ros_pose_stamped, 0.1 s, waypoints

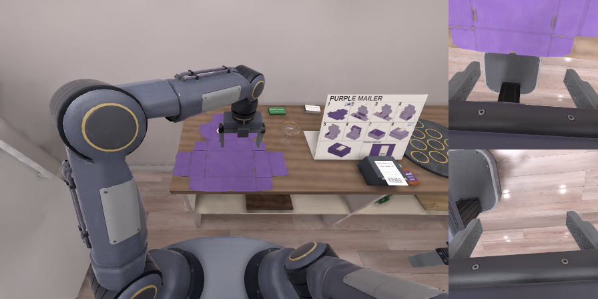R 89 -464 1074, 0 1 -100, 0 -100 -1, 110. L 434 -56 1048, 0 -1 -100, 0 -100 1, 110. Base. Head 0 52. Camera 46 -2 1511, 61 0 -79, 0 -100 0
right_pose: {position: {x: 0.0894, y: -0.4641, z: 1.0740}, orientation: {x: -1.000, y: 0.000, z: 0.002, w: 0.004}}
right_gripper: {position: 0.1100}
left_pose: {position: {x: 0.4343, y: -0.0563, z: 1.0484}, orientation: {x: 1.000, y: 0.000, z: -0.001, w: 0.003}}
left_gripper: {position: 0.1100}
base: {forward: 0.0000, left: 0.0000, turn_left: 0.000}
head: {pan: 0.000, tilt: 0.908}

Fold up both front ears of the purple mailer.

right_pose: {position: {x: 0.1584, y: -0.4008, z: 1.0373}, orientation: {x: -1.000, y: 0.000, z: 0.000, w: 0.001}}
right_gripper: {position: 0.0970}
left_pose: {position: {x: 0.4223, y: 0.0200, z: 0.9887}, orientation: {x: 1.000, y: 0.000, z: 0.000, w: 0.000}}
left_gripper: {position: 0.0870}
base: {forward: 0.0002, left: 0.0002, turn_left: 0.001}
head: {pan: -0.017, tilt: 0.908}
